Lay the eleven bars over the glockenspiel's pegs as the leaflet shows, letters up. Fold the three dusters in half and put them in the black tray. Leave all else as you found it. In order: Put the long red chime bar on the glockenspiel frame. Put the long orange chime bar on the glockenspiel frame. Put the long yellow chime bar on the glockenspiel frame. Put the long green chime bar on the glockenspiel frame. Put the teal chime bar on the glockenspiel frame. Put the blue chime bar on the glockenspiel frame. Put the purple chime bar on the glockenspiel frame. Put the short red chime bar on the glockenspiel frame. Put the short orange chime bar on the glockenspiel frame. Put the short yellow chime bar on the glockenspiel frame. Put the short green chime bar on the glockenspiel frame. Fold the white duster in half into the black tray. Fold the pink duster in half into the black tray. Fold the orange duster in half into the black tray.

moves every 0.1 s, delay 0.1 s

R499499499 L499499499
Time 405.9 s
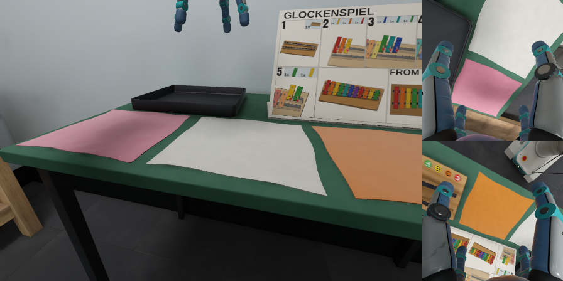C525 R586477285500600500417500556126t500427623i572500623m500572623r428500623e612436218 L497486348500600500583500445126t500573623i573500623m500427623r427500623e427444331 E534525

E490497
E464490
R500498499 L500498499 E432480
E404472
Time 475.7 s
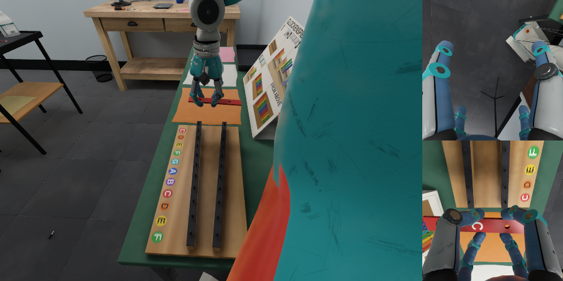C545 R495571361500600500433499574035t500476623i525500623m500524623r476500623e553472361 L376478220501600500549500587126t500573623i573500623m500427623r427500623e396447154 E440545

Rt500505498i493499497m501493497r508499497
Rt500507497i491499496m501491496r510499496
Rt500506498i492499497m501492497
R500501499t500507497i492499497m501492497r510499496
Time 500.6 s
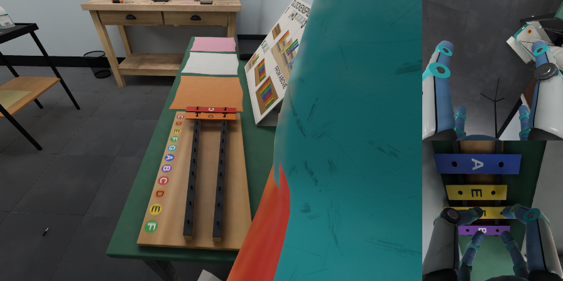C545 R601577400500600500434500575041t500473623i528500623m500527623r473500623e588474348 L376480220501600500549500587126t500573623i573500623m500427623r427500623e395449154 E440545

R501507500e498508501 L500507499e500514501
R501500500 L500500500e500504501
hold
hold
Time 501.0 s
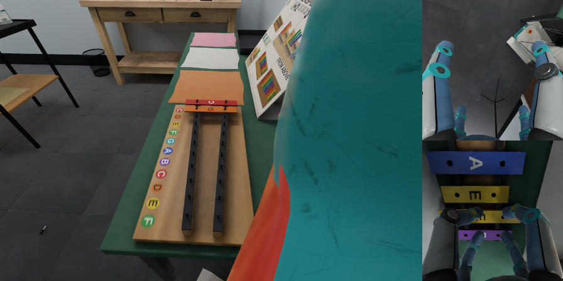C545 R602575401500600500434500575041t500473623i528500623m500527623r473500623e587472349 L376477220501600500549500587126t500573623i573500623m500427623r427500623e395450155 E440545

hold
hold
R499501500
R499503500
R499505499
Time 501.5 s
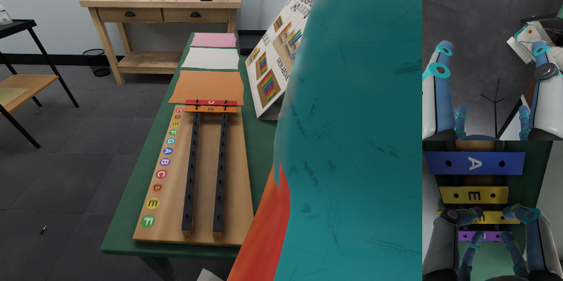C545 R601575401500600500434500575041t500473623i528500623m500527623r473500623e587472349 L376478220501600500549500587126t500573623i573500623m500427623r427500623e395450155 E440545

R499505499
R499504500
R500504500
R501505500
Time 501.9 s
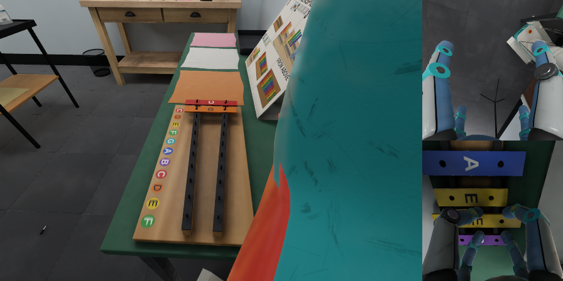C545 R601578401500600500434500575041t500473623i528500623m500527623r473500623e587475349 L376478220501600500549500587126t500573623i573500623m500427623r427500623e395450155 E440545

R501505500
R500504500
R500503499
hold
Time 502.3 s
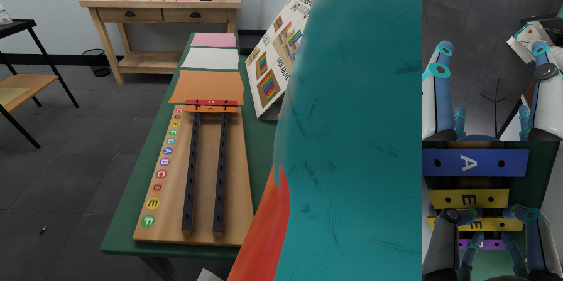C545 R601580401500600500434500575041t500473623i527500623m500527623r473500623e586477348 L376478220501600500549500587126t500573623i573500623m500427623r427500623e395450155 E440545

hold
Rt500504500i496500500m500496500r504500500
hold
Rt500504500i496500500r504500500
Rt500503498i495500498m500493497r507500497
Rt500511495i484500493m500482492r518500492
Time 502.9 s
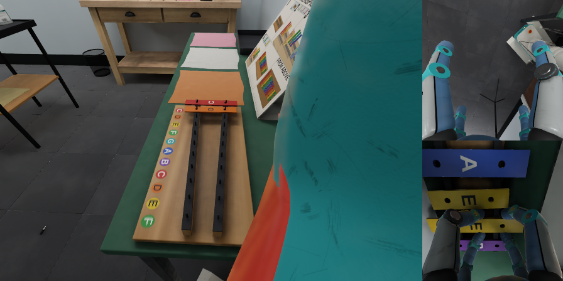C545 R601580400500600500434500575036t500476623i525500623m500525624r475500624e586478348 L376478220501600500549500587126t500573623i573500623m500427623r427500623e395450155 E440545

Rt500517491i475500487m500473486r527500486
Rt500518491i475500486m500474485r526500485
Ri475500487m500475486r525500486
hold
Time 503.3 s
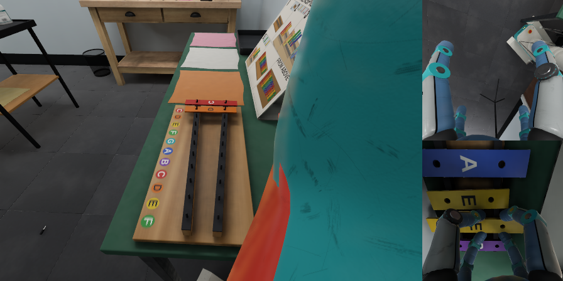C545 R601580400500600500434500575031t500477622i523500622m500521622r478500622e586478348 L376478220501600500549500587126t500573623i573500623m500427623r427500623e395450155 E440545

R501499500
hold
hold
R500498500
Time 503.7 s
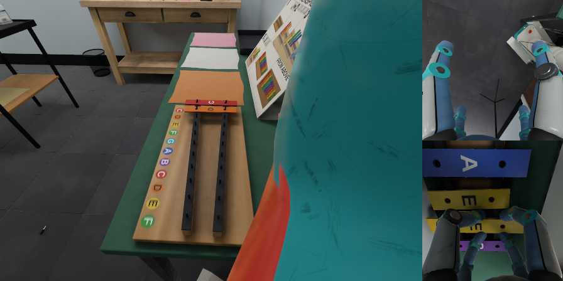C545 R601580400500600500434500575031t500478622i523500622m500521622r478500622e586478348 L376478220501600500549500587126t500573623i573500623m500427623r427500623e395450155 E440545

R500494500e499496500 L501494499e500497500
R500486500e499488501 L501486499e500490500
R501478500e499480501 L500479499e500482501
R501474499e499474501 L500474499e500478501
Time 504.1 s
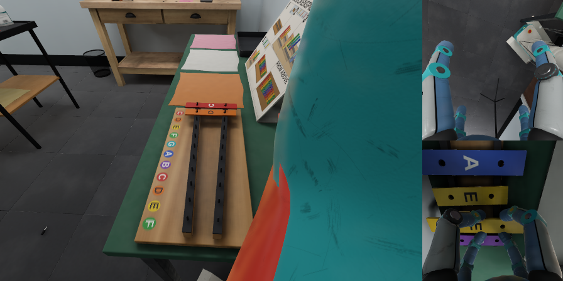C545 R601580401500600500434500575031t500478622i523500622m500521622r478500622e586478348 L376477219501600500549500587126t500573623i573500623m500427623r427500623e395450155 E440545

R500472499e499472501 L501472500e500477501
R500474499e499475501 L501475500e500478501
R500476500e499478500 L500477499e500479500
R500479500e499481500 L500479499e500480500
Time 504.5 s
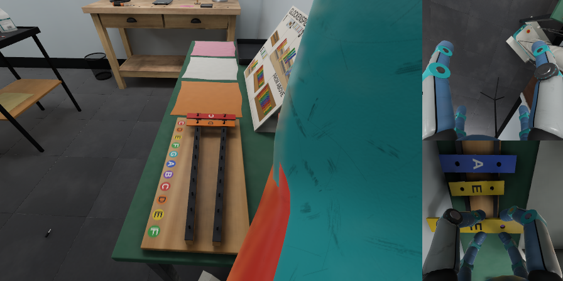C545 R601579401500600500434500575031t500478622i523500622m500521622r478500622e586477349 L376476220501600500549500587126t500573623i573500623m500427623r427500623e395452156 E440545

R500484499e498486500 L501484500e500482499
R501492499e498494501 L501492500
hold
R500499499
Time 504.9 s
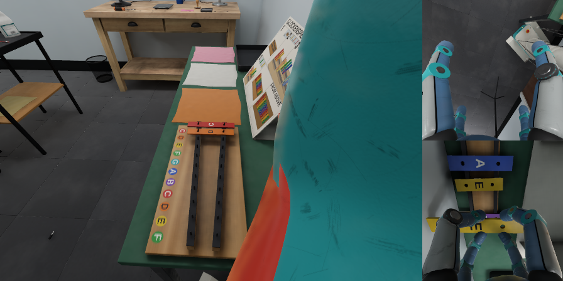C545 R601581400500600500434500575031t500478622i523500622m500521622r478500622e585478349 L376478220501600500549500587126t500573623i573500623m500427623r427500623e395451155 E440545

Ri475499487m501476487r524499487
Ri475499487m501476487r524499487
Ri475499487m501476487r524499487
R500499494i476499487m501476487r524499487
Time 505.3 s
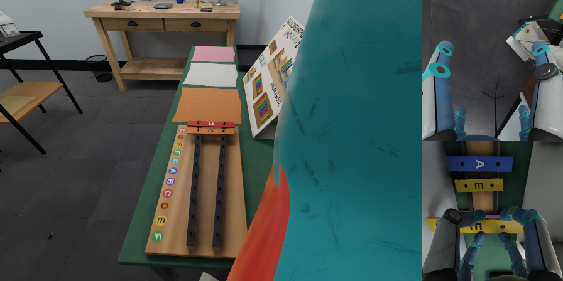C545 R601581400500600500434500575031t500478622i523500622m500521622r478500622e585478349 L376478220501600500549500587126t500573623i573500623m500427623r427500623e395451155 E440545

R499501488i476498487m501476487r524498487
R498502481i476498487m501476487r524498487
R498503474i475498487m501476487r524498487
R497504466i475498487m501476487r524498487
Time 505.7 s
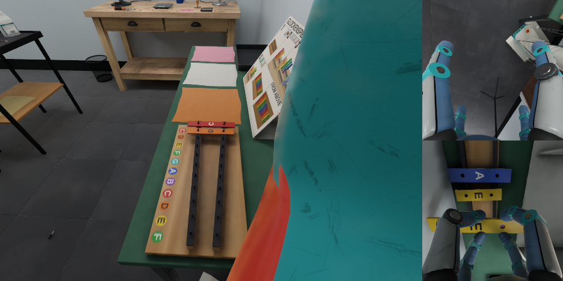C545 R600582394500600500434500575031t500478622i523500622m500521622r478500622e586474349 L376478220501600500549500587126t500573623i573500623m500427623r427500623e395451155 E440545

R496506460i475498487m501476487r524498487
R496507458i476498487m501476487r524498487
R496507458i476498487m501476487r524498487
R497508458i476498487m501476487r524498487
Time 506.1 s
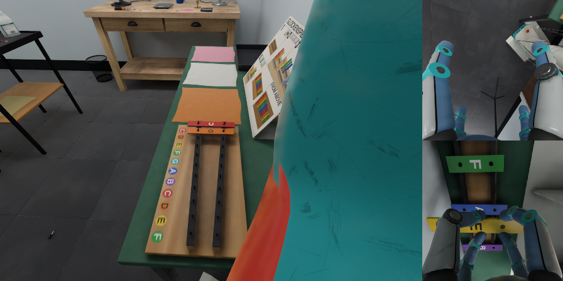C545 R598585377500600500434500575030t500478622i523500622m500521622r478500622e588466348 L376478220501600500549500587126t500573623i573500623m500427623r427500623e395451156 E440545

R497509457i476498487m501476487r524498487
R496507457i475498487m501476487r524498487
R495504458i475498487m501476487r524498486
R493502458i476498487m501476487r524498486
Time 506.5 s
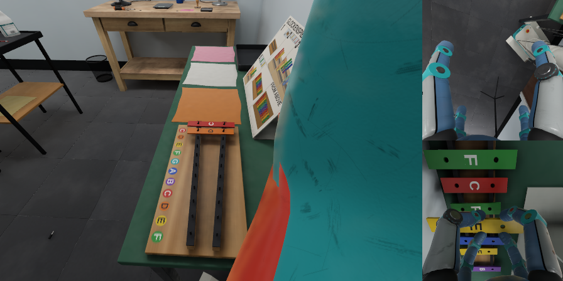C545 R596589359500600500434500575030t500478622i523500622m500521622r478500622e590463347 L376478220501600500549500587126t500573623i573500623m500427623r427500623e395451155 E440545

R492500457i476498487m501476487r524498487
R489499458t500517491i475498487m501476487r524498487
R485498461i475498487m501476487r524498487
R476496467i475497487m501476487r524497487
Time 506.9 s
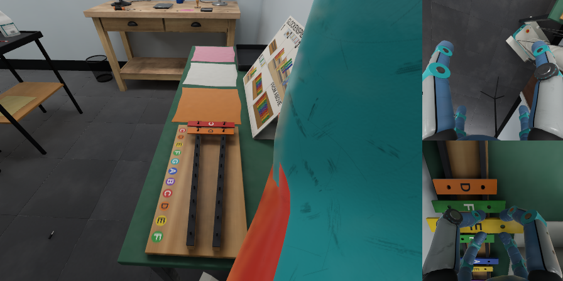C545 R592589341500600500434500575030t500478622i523500622m500521622r478500622e591462346 L376478220501600500549500587126t500573623i573500623m500427623r427500623e395451156 E440545

R469494474i475497487m501476487r524497487
R463493481t500517492i475497487m501476487r524497487
R461493487i475497487m501476487r524497487
R459493492i475497487m501476487r524497487
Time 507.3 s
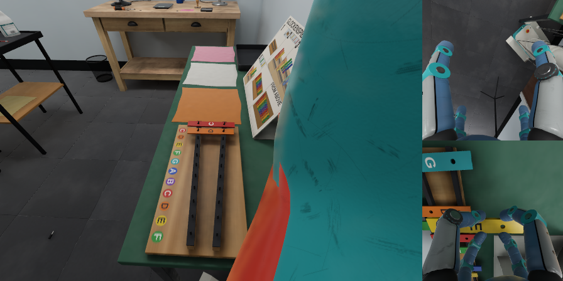C545 R578587331500600500434500575030t500478622i522500622m500521622r478500622e589463347 L376478220501600500549500587126t500573623i573500623m500427623r427500623e395451156 E440545

R458493496i475497487m501476487r524497487
R458493500i475497487m501476487r524497487
R458493502i475497487m502476487r524497487
R457494504i475497487m502476487r524497487
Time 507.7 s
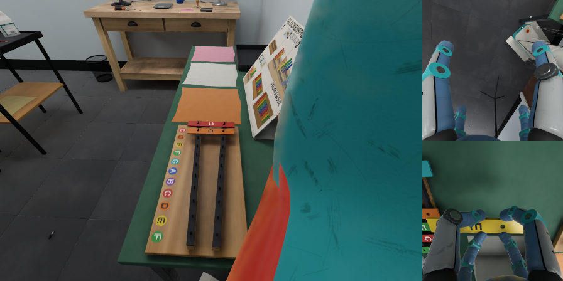C545 R557584330500600500433500575030t500478622i522500622m500521622r478500622e584466351 L376478220501600500549500587126t500573623i573500623m500427623r427500623e395451155 E440545

R458495505i475497486m502476487r524497486e486511508
R458495506i475497486m502476487r524497486e484512508
R458496507i475497486m502476487r524497486e483513508
R458497508i475497487m502476487r524497487e482516507
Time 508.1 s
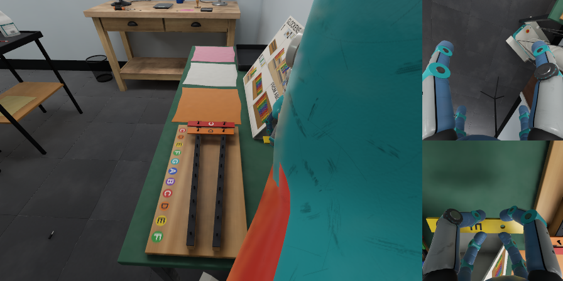C545 R541583332500600500433500575030t500478622i522500622m500521622r478500622e579469353 L376478220501600500549500587126t500573623i573500623m500427623r427500623e395451155 E440545

R458498509t500517491i475497487m502476487r524497487e481516507
R458499509i475497486m502476487r524497486e479516507
R459499510i475497486m502476487r524497486
R459498510i475497487m502476488r524497487
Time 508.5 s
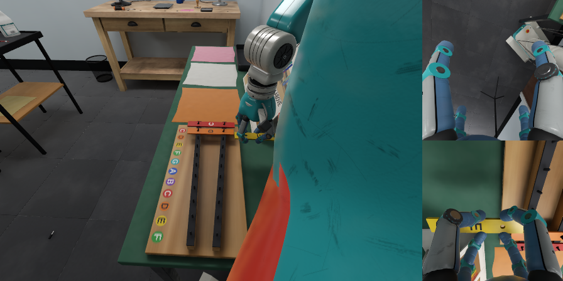C545 R522583336500600500433500575030t500478622i522500622m500521622r478500622e570476356 L376478220501600500549500587126t500573623i573500623m500427623r427500623e395451155 E440545

R459498510i475497487m502476488r524497487
R458498510i475497487m502476488r524497487
R459499510t500517492i475497487m502476487r524497487
R465503509i475497487m502476487r524497487
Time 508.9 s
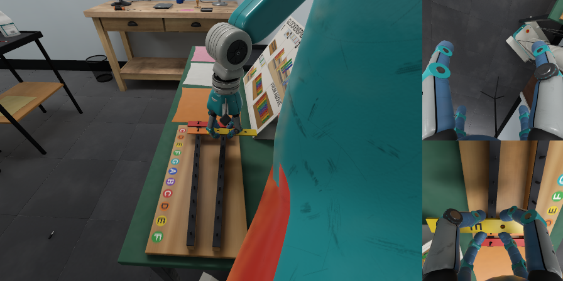C545 R504582340500600500433500574030t500478621i522500622m500522622r478500622e560483358 L376478220501600500549500587126t500573623i573500623m500427623r427500623e395451155 E440545

R473507508i475497487m502476487r524497487
R482508507i475497487m502476487r524497487
R488506505i475497487m502476487r524497487
R494503502i475497486m502476487r524497487
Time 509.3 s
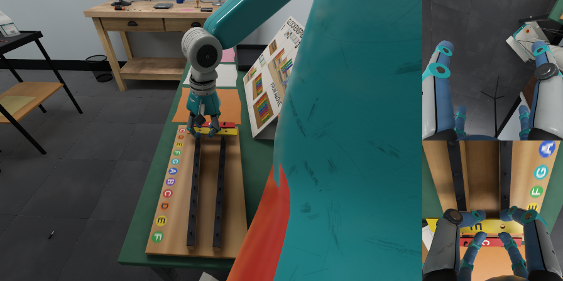C545 R493586344500600500433500574031t500478622i522500622m500522622r478500622e551489358 L376478220501600500549500587126t500573623i573500623m500427623r427500623e395451155 E440545

Ri475497486m502476487r524497487
Ri475497486m502476487r524497487
R501499499i475497486m502476487r524496487
Ri475497486m502476487r524496487
Ri475497486m502476487r524496487
Ri475496486m502476487r524496487
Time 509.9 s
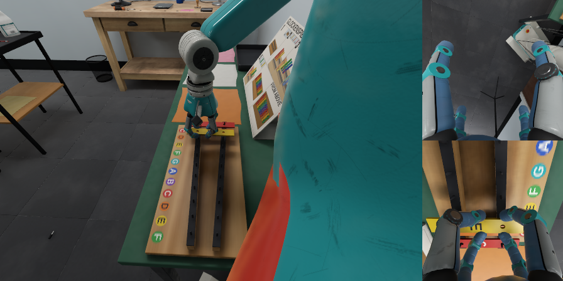C545 R492587344500600500433500574030t500478622i522500621m500522622r478500622e550491358 L376478220501600500549500587126t500573623i573500623m500427623r427500623e395451155 E440545

Ri475496486m502476487r524496487
Rt500517491i475496486m502476487r524496487
Ri475496486m502476487r524496487
Ri475496486m502476487r524496487
Ri475496486m502476487r524496487
R501500499i475496486m502476487r524496487
R501502499i475496486m502476487r524496487
R501503499i475496486m502476487r524496487
R501503500i475496486m502476487r524496487
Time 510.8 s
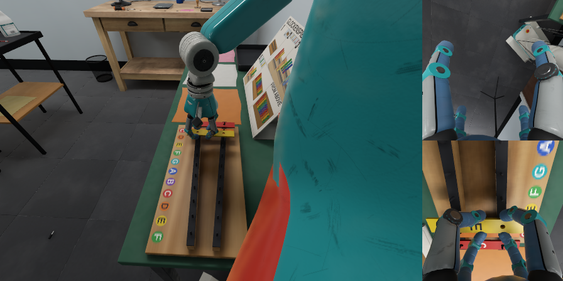C545 R492588344500600500433500574030t500478622i522500621m500522622r478500622e549491358 L376478220501600500549500587126t500573623i573500623m500427623r427500623e395451155 E440545

R501503500i475496486m502476487r524496487
R501502500i475496486m502476487r524496487
R501502500i475496486m502476487r524496487
R500503500i475496486m502476487r524496487
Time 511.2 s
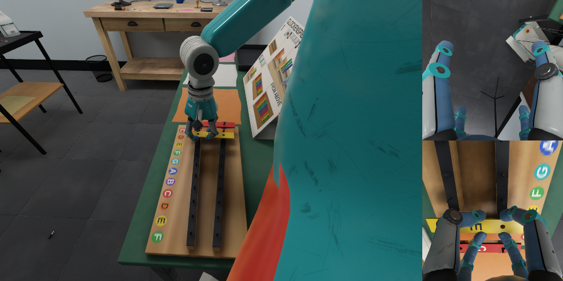C545 R492589344500600500433500574030t500478622i522500621m500522622r478500622e549492357 L376478220501600500549500587126t500573623i573500623m500427623r427500623e395451155 E440545

R500504499i475496486m502476487r524496487
R500503499i475496486m502476487r524496487
R501501500i475496486m502476487r524496487
R501500500i475496486m502476487r524496487
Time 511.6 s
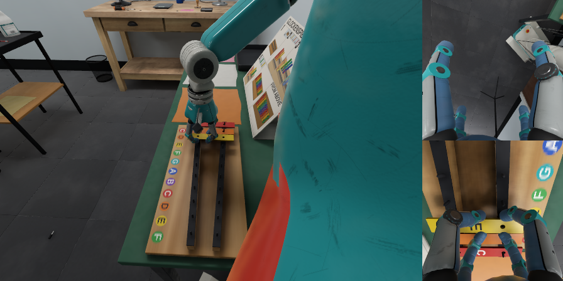C545 R492592344500600500433500574030t500478622i522500621m500522622r478500622e549494357 L376478220501600500549500587126t500573623i573500623m500427623r427500623e395451155 E440545

Ri475496486m502476487r524496487
Rt500517492i475496486m502476487r524496487
R500498500i475496486m502476487r524496487
Ri475496486m502476487r524496487
Ri475496486m502476487r524496487
Ri475496486m502476487r524496487
R500498500t500517491i475496486m502476487r524496487
Ri475496486m502477487r524496487
Ri475496486m502477487r524496487
Ri475496486m502477487r524496487
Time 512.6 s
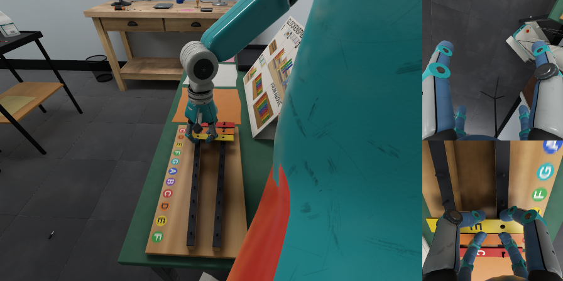C545 R492592344500600500433500574030t500478622i522500621m500522622r478500622e549494357 L376478220501600500549500587126t500573623i573500623m500427623r427500623e395451155 E440545

Ri475496486m502477487r524496487
Rt500509497i487498495m501488495r513498495
Rt500500501i499500500m500499500r501500500
Rt500498500i501500500m500501500r499500500
Rt500498500i502500500m500502500r498500500
Rt500498499i502500500m500502500r498500500
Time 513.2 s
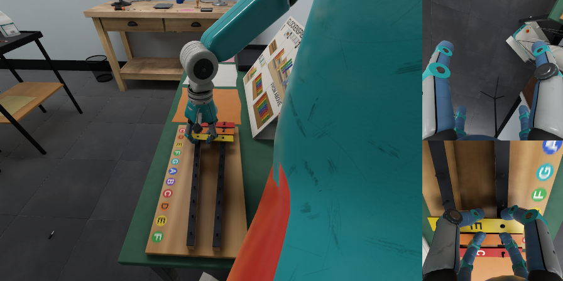C545 R492592344500600500433500574036t500475623i525500622m500524623r476500623e549494357 L376478220501600500549500587126t500573623i573500623m500427623r427500623e395451155 E440545

Ri501500499r498500499
Ri501500499
Rt500500499i500500499
Rt500501500
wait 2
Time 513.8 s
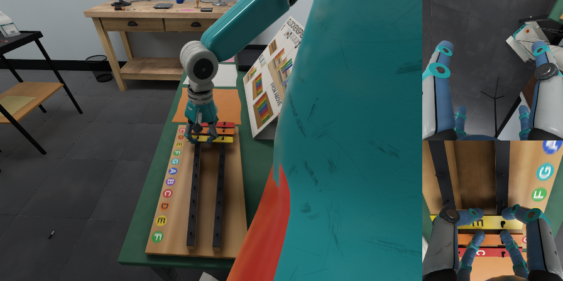C545 R492592344500600500433500574037t500475622i526500621m500525623r474500622e549494357 L376478220501600500549500587126t500573623i573500623m500427623r427500623e395451155 E440545

R500498499m500501500
hold
R501498500t500499500i501500501m500503500r498500501
R501498500t500497501i502500501m500503500r497500501
R501497500i503500501m500503500
Rt500497501i502500501
hold
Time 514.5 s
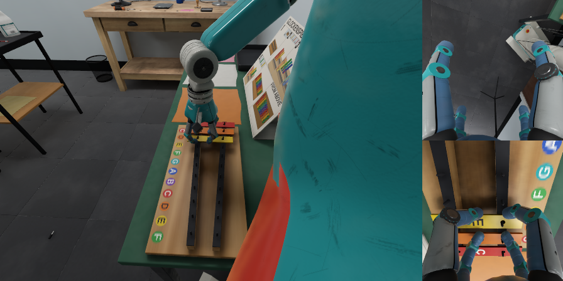C545 R492591344500600500433500574042t500472623i528500622m500528623r472500623e549493357 L376478220501600500549500587126t500573623i573500623m500427623r427500623e395451155 E440545

hold
R500493499t500502500i498500500m500498500r502500500
R502486498t500509497i488500496m500488496r512500496
R509482496t500503499i496500499m500497499r504500499e508485504
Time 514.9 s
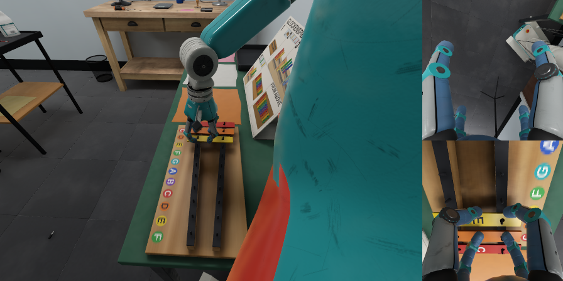C545 R492589344500600500433500574042t500472623i528500623m500528623r472500623e549493357 L376478220501600500549500587126t500573623i573500623m500427623r427500623e395451155 E440545

R518482493t500510496i486500495m500487495r514500495e513482504
R529487489t500496502i505500502m500505502r495500502
R539492486t500496502
R544496487i508500503
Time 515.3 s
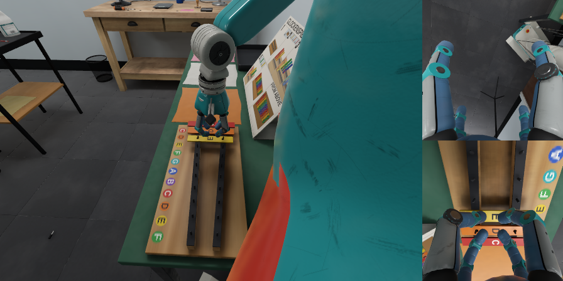C545 R503583340500600500433500574034t500476622i523500622m500523621r478500622e558484358 L376478220501600500549500587126t500573623i573500623m500427623r427500623e395451155 E440545

R544498489
R544499489
R544499490
R544499491
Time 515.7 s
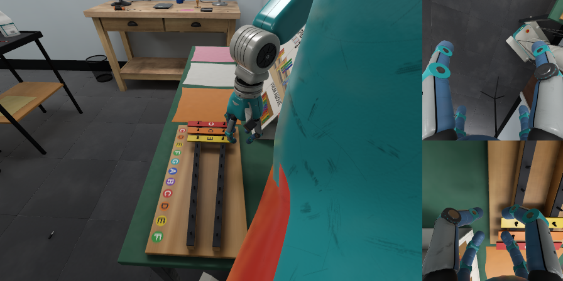C545 R520583336500600500433500575040t500473623i526500623m500527623r474500623e567479357 L376478220501600500549500587126t500573623i573500623m500427623r427500623e395451155 E440545

R545500491
R545500492
R545500492
R545502493
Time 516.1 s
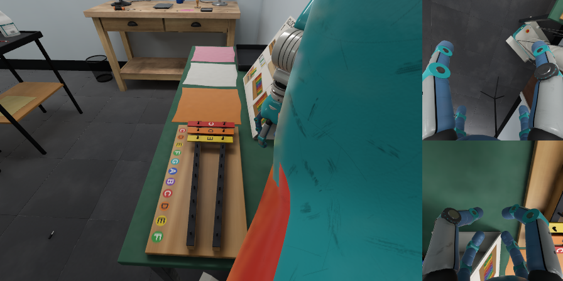C545 R539583332500600500433500575040t500473623i526500623m500527623r473500623e577472354 L376478220501600500549500587126t500573623i573500623m500427623r427500623e395451156 E440545

R545503494
R545504496
R544505496
R544506497
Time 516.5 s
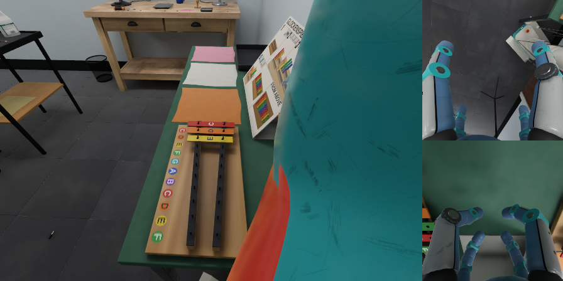C545 R561585330500600500434500575040t500473623i526500623m500527623r473500623e584465350 L376478220501600500549500587126t500573623i573500623m500427623r427500623e395451156 E440545

R545506499
R544507503
R543508507
R541510512
